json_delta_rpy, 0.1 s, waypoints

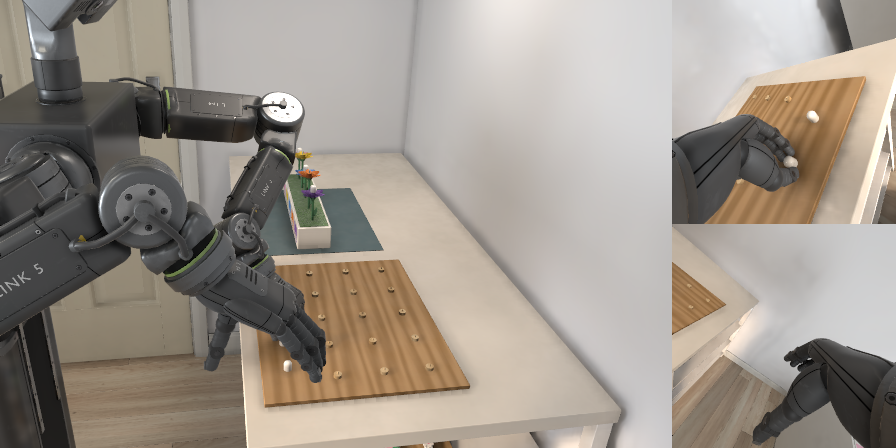R 360 -441 286, 0 0 -100, 100 0 0, 81, tips 13 -10 103, 18 89 104, 3 90 105, -11 90 102, -24 88 86. L 382 -34 21, -1 0 -100, -92 39 1, 14, tips 13 -26 104, 20 -51 105, 5 -53 105, -8 -34 55, -18 -33 50. Base. Camera 376 -924 661, 9 90 -42, 100 -8 4

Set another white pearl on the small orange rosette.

{"right": {"position": {"x": 0.1, "y": 0.1, "z": 0.0}, "rotation": {"roll": -0.1, "pitch": 0.0, "yaw": 0.0}}, "left": {"position": {"x": 0.0, "y": -0.1, "z": 0.1}, "grip": 0.09, "thumb": {"thumb_x": 0.0, "thumb_y": -3.0, "thumb_z": 0.0}, "index": {"index_x": 0.0, "index_y": 3.7, "index_z": 0.0}, "middle": {"middle_x": 0.0, "middle_y": 4.0, "middle_z": 0.0}, "little": {"little_x": -0.1, "little_y": -0.1, "little_z": 0.0}}, "base": {"forward": 0.1, "left": -0.5, "turn_left": 0.0}}
